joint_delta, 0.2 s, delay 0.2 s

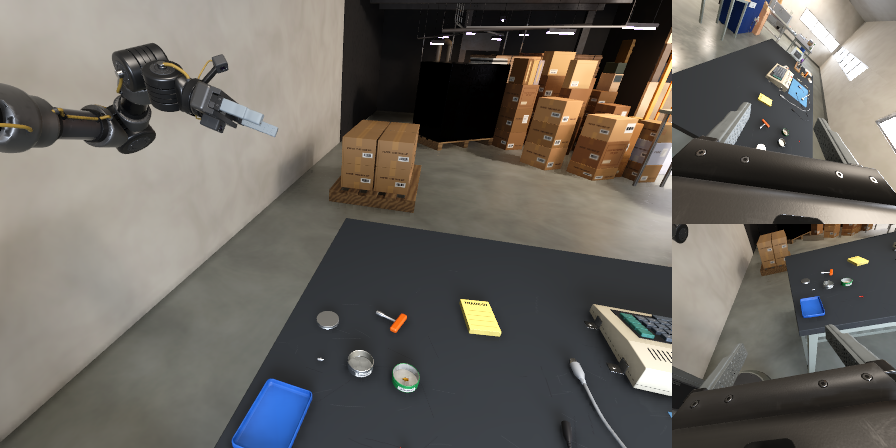R joints 32 43 -23 122 -67 8 -122, 444 -126 170, 10 91 -40, 99 -10 3, 110. L joints -17 71 55 139 -62 -21 -43, 471 474 361, 96 -10 -28, 3 -91 41, 89. Torso joints 715. Camera 693 -152 492, -11 88 -46, 99 14 3

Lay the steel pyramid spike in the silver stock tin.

R499501501499500501499500 L531419315459608432302478
